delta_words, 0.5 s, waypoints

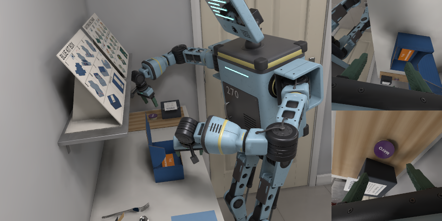R -177 775 1750, 26 93 26, -70 0 71, 82. L 19 707 1065, 2 83 56, -100 0 4, 80. Base. Camera 1759, -5 43 90, 99 11 0

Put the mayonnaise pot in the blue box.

R left 1 down 81 away 1 tipaway 0 L right 0
